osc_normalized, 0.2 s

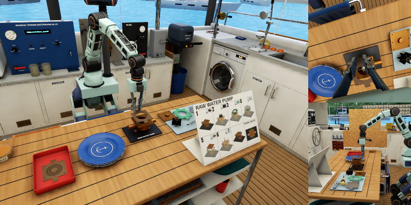R 512 136 131, 1 0 -100, 0 100 0, 23. Base. Camera 1418 -263 745, -75 43 -50, 47 88 5

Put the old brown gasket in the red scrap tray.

[0.050, -0.269, 0.028, 0.000, 0.000, 0.000, 0.99, 0.000, 0.000, 0.000]
